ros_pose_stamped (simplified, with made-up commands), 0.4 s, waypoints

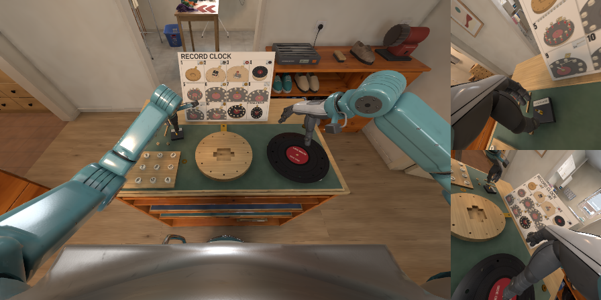R 464 -231 176, 0 0 -100, 86 51 0, 96, tips 15 -12 123, 21 106 124, 4 106 125. L 573 222 84, -1 0 -100, -77 -64 0, 39, tips 15 -19 124, 24 -74 125, 6 -74 125. Base. Head 0 55. Camera 122 0 551, 57 0 -82, 0 -100 0
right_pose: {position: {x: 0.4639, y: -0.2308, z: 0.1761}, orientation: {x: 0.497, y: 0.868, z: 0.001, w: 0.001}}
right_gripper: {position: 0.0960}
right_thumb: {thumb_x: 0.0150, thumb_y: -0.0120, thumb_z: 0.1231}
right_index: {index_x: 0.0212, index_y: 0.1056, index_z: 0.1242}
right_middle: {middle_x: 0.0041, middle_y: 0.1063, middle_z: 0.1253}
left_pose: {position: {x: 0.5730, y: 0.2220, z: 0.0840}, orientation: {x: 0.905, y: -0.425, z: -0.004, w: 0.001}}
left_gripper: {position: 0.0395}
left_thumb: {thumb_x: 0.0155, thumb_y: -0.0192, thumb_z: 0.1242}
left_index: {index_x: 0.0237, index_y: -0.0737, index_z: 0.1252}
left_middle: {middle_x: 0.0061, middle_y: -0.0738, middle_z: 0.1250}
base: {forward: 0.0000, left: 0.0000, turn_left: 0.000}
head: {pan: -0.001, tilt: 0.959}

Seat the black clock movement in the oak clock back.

right_pose: {position: {x: 0.4635, y: -0.2304, z: 0.1760}, orientation: {x: 0.500, y: 0.866, z: 0.001, w: 0.002}}
right_index: {index_x: 0.0212, index_y: 0.1056, index_z: 0.1243}
left_pose: {position: {x: 0.5741, y: 0.2218, z: 0.0831}, orientation: {x: 0.907, y: -0.421, z: -0.001, w: 0.000}}
left_gripper: {position: 0.0424}
left_thumb: {thumb_x: 0.0150, thumb_y: -0.0177, thumb_z: 0.1245}
left_index: {index_x: 0.0239, index_y: -0.0757, index_z: 0.1255}
left_middle: {middle_x: 0.0061, middle_y: -0.0760, middle_z: 0.1252}
base: {forward: -0.0002, left: -0.0004, turn_left: 0.000}
head: {pan: -0.004, tilt: 0.960}
